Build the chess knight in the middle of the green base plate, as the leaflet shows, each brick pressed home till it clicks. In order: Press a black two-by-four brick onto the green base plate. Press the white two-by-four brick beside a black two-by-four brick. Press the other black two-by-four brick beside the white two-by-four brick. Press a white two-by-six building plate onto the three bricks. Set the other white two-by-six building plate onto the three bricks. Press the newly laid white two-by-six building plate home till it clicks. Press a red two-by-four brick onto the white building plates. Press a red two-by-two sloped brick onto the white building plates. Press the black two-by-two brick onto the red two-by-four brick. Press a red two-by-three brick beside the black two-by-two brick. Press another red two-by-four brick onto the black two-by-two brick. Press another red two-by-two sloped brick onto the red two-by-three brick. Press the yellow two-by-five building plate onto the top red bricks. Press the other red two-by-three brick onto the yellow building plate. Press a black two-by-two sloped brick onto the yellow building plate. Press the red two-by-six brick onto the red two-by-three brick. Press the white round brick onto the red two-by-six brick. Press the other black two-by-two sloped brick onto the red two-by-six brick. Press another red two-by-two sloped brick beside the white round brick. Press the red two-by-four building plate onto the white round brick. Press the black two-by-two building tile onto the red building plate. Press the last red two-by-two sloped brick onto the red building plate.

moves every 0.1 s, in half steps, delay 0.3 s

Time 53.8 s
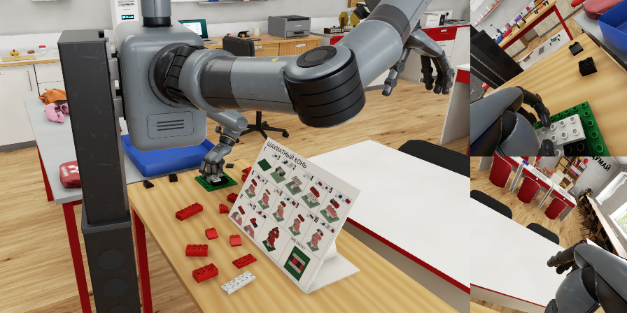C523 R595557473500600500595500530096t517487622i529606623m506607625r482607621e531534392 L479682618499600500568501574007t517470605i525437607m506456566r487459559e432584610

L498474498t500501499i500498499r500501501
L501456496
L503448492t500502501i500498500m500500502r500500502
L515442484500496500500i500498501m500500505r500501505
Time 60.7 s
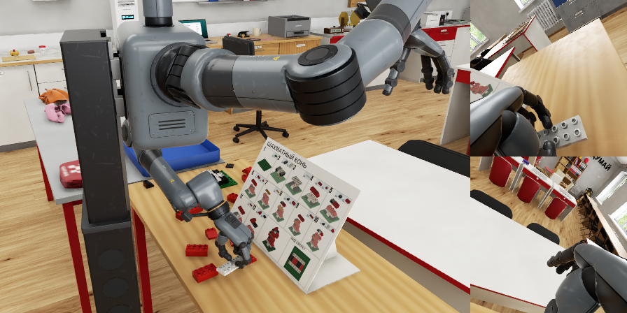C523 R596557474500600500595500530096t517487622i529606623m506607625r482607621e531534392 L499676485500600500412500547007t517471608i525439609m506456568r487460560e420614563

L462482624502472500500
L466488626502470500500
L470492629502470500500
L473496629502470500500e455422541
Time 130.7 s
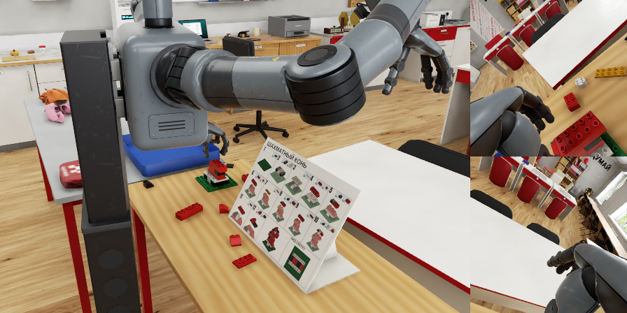C523 R596557474500600500595500530096t517487622i529606623m506607625r482607621e531535392 L481658622501600499411500454048t517486623i526421625m506421625r487460566e426530617

Lt500522498i502479498m500527460
Lt500516497m500514468
Lm500504481
hold
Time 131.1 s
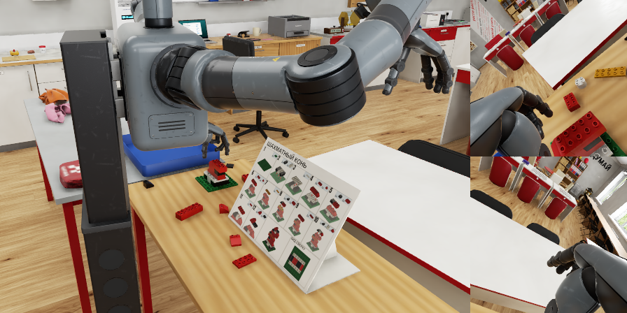C523 R596557474500600500595500530096t517487622i529606623m506607625r482607621e531535392 L481658622501600499411500454061t516505624i528402626m506453594r487460566e426530617

Lm500500496
Lt501501500
Lt501493502i500505501
L503496494t500486502i499511501
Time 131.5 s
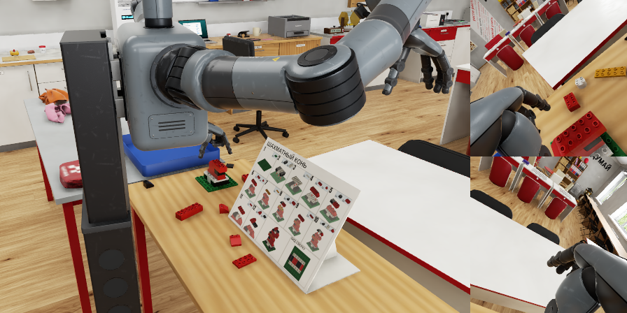C523 R596557474500600500595500530096t517487622i529606623m506607625r482607621e531535392 L481658622501600499411500454070t516513622i529395624m506456575r487460566e426530617

L506490485t500483498i499515499
L517490472500502500500t500488495i499512496
L525492459500504500500t500489489i499512489
L538498449500506500500t500488487i499512486
L554502442500508500500t500489489i499510489
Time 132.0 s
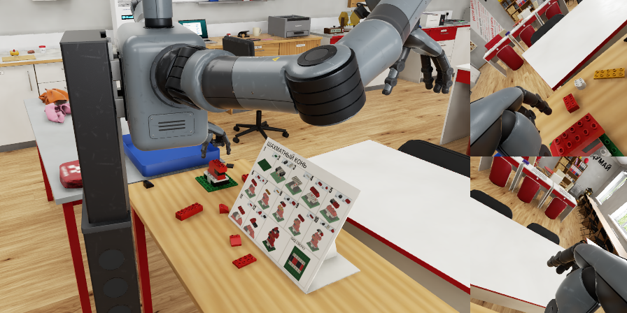C523 R596557474500600500595500530096t517487622i529606623m506607625r482607621e531535392 L482657619500600499411500455048t517497622i528410624m506456575r487460566e426529617

L572508444502512500500t500490494i499510495
L585516451502518500500t500491498i499509499
L599526465502524500500t500495500i499505500e524582514
L610538481500530498500t500498500i499505500e545588511
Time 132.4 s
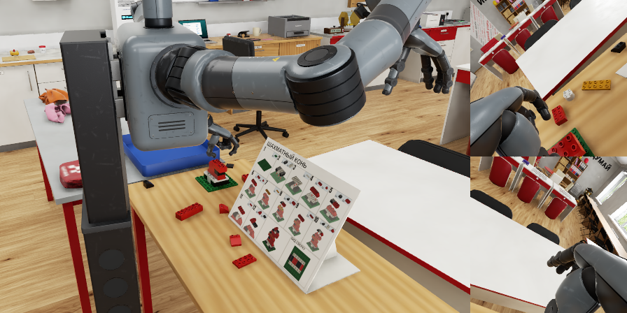C523 R596557474500600500595500530096t517487622i529606623m506607625r482607621e531535392 L492657608500600499409500459026t517483608i527425610m506456575r487460566e425537618

L611548491500536498500i500503500
L603556492502538500500t500499500
L583554489502536500500t500497500
L565550486500534500500t500499499i500502499
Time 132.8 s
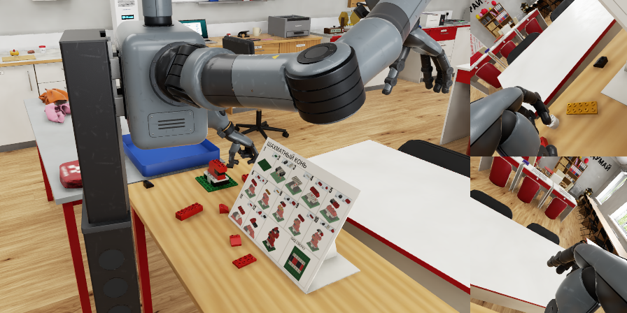C523 R595557474500600500595500530096t517487622i529606623m506607625r482607621e531534392 L514664602500600499403500478016t517477608i526433609m506456575r487460566e434555621

L542542488500526498500t500499500i500500499
L524532492500516498500t500499500i500499500
L509518495
L502506498500502500500
